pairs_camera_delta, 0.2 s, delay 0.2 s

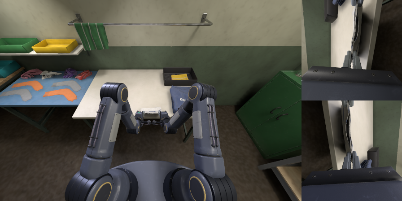R 75 106 879, -23 -33 92, -1 -94 -34, 4. L -62 105 878, 22 -34 92, 0 94 34, 5. Base. Head 0 49. Camera 1604, 0 -66 -75

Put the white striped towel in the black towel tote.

R: position x=+0 y=-45 z=-34 rotation rx=-13.4 ry=-0.3 rz=-0.1 grip=+1 | L: position x=+0 y=-45 z=-34 rotation rx=-13.2 ry=+0.0 rz=+0.0 grip=+1 | base forward=+0 left=+0 turn_left=+0.0 | head pan=+0.1 tilt=+0.0
